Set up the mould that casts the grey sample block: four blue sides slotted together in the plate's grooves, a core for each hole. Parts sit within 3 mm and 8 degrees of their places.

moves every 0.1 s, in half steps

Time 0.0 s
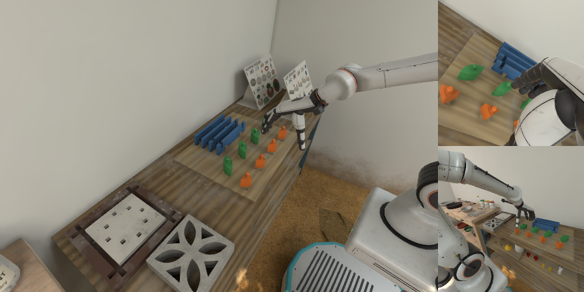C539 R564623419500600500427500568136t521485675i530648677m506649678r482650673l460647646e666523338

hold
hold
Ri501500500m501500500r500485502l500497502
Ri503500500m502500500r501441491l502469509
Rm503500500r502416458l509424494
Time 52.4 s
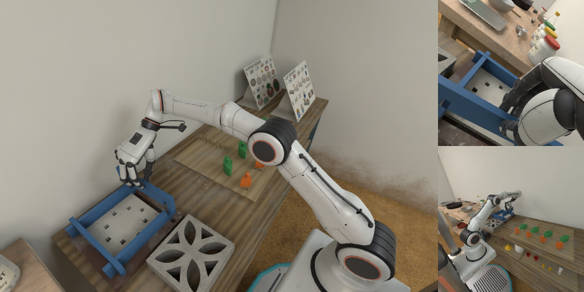C539 R432645380494599490443488419008t520551676i535579678m508581678r486560580l469560573e535580356

hold
hold
hold
R503502501499504498500
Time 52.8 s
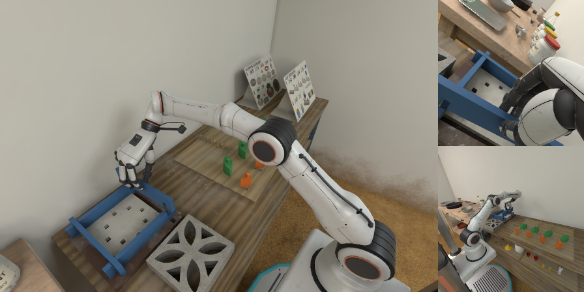C539 R431646379493599489443487419008t520551676i535579678m508581678r486560580l469560573e535580356

R504510498499510498500
R504522498499508498500
R502530499
R503532501
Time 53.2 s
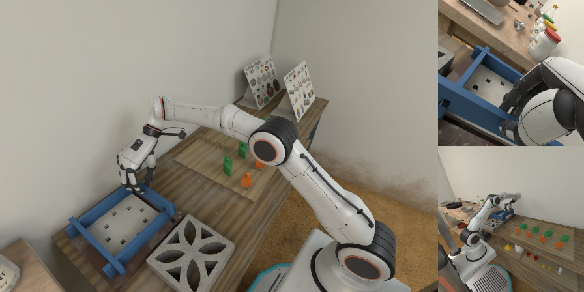C539 R431652379495599489439488422008t520551676i535579678m508581678r486560580l469560573e535580356

R503528501
R504514500t507540482i495479491m499482490r499502499
R502502499
R502496499
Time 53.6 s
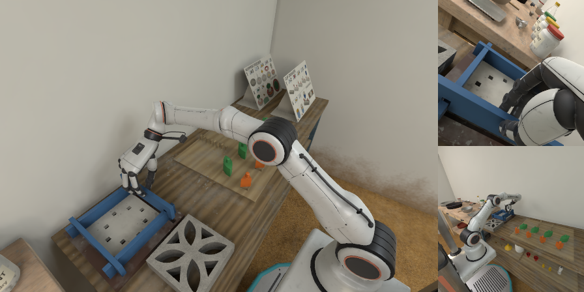C539 R432655379494599489439488422008t520550676i535579678m508581677r485561579l469560572e535580356

hold
hold
R502496499502500499500
R502498499
R502504499
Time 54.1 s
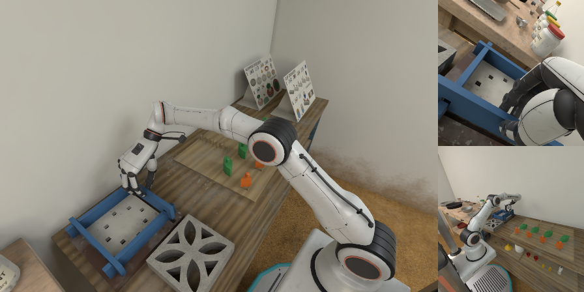C539 R431655379495599490439489422008t520550676i535579678m508581677r485561579l469560572e535580356

R503510501
R503514501
R504512500
R504506498
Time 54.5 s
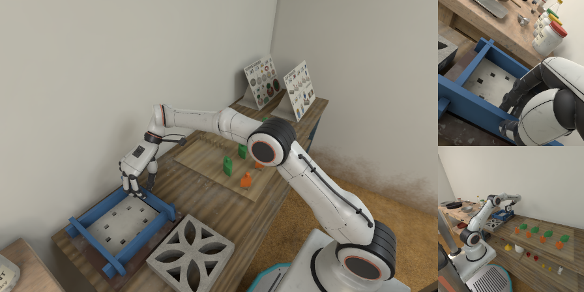C539 R432659379495599490439489421008t520550676i535579678m508581677r485561579l469560572e535581356

R502498499
hold
hold
hold
hold
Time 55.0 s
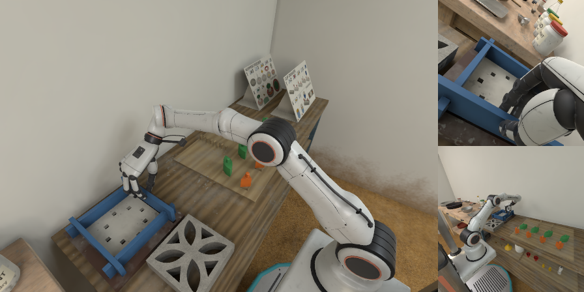C539 R431659379495599490439489421008t520550676i535579678m508581677r485561579l469560572e535581356

R503510501
R503522501
R502526499
R503520501
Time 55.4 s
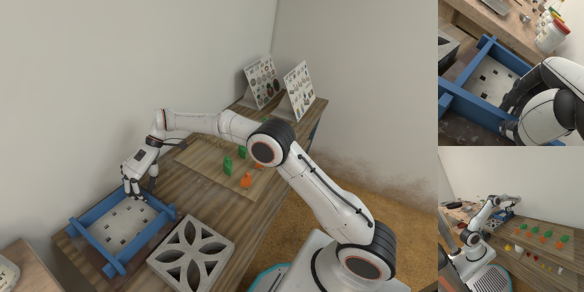C539 R432662379495599490439489421008t521551676i535579678m508581677r485561579l469560572e534581356

R501516502
hold
Rt507540482i494478490m499482491
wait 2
R499500503
R499486503
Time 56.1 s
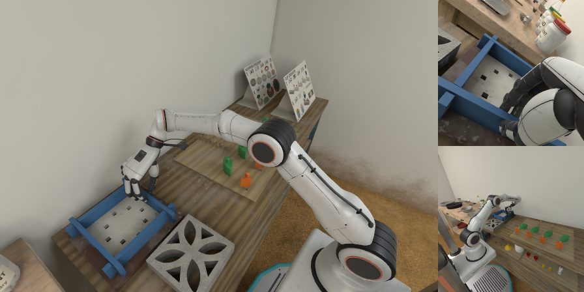C539 R432663379495599490439489421008t521551676i534580678m508581677r485561579l469560572e534582356

R498476501
R498468501
R502478499
R503488501500500500500
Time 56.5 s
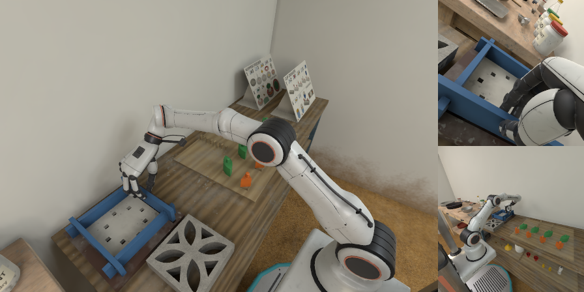C539 R432659379495599490439489421008t521551676i534580678m508581677r485561579l469560572e535581356

hold
hold
R502512499
R502526499502500499500
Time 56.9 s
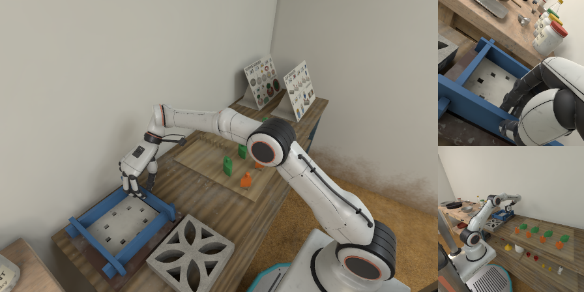C539 R431659379495599490439489421008t521551676i534580678m508581677r485561579l469560572e534581356

R502530499
R503522501
R501520502
hold
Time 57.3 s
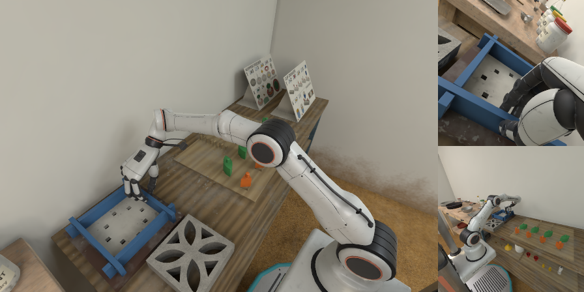C539 R432663379495599490439490421008t521551676i534580678m508581677r485561579l469560572e534582356

Rt505540483i496479492m500483492
hold
R499512503
R501500502
R501486502
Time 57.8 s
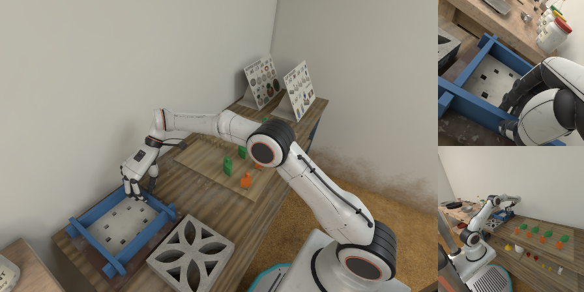C539 R432662379496599491439490421008t521551676i535580679m509581677r485561579l469560572e534582356

R501474502
R501464502
R502476499
R502490499
